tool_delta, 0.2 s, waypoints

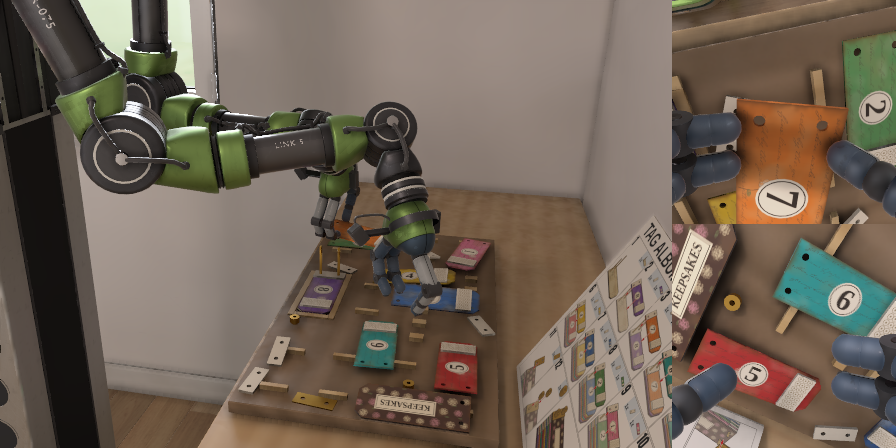R 101 452 837, 0 100 0, -41 0 91, 50, tips 0 -34 131, 12 33 132, -12 33 132. L 11 495 1214, 4 99 17, 46 -17 87, 45, tips 0 32 129, 12 -30 130, -12 -30 130. Base. Camera 583, 0 37 93, 100 -1 0

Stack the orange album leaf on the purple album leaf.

R500500500t500500500i500500500m500500500 L490461474507496561485t500484493i500512496m500512496 B500500500
